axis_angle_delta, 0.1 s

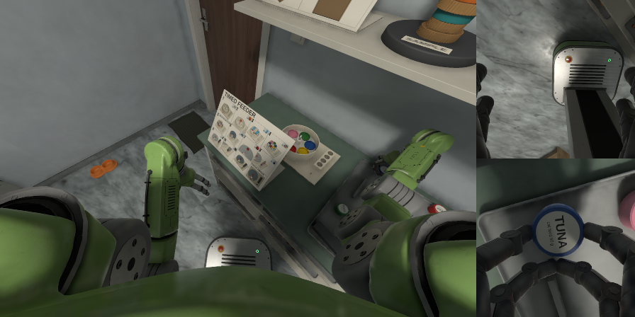R 488 -661 54, 8 -12 -99, -84 -54 0, 43, tips 18 -27 147, 18 32 147, -18 6 140, -18 -5 141. L 325 211 129, 0 0 -100, 0 -100 0, 126, tips 18 74 147, 18 -74 147, -18 -74 147, -18 74 147. Base. Camera 101 1 731, 53 3 -85, 6 -100 0

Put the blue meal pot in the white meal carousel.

right position: 1.8 3.9 1.7; rotation: -0.01 0.01 -1.00 6.1; gripper: 2.8; thumb: 0.0 2.4 -0.9; index: 0.0 -3.7 -1.4; middle: 0.0 -1.2 -0.6; ring: 0.0 1.2 -0.6
left position: 0.0 0.0 0.0; rotation: -0.99 -0.10 0.01 0.1
base: 0.0 0.0 0.0
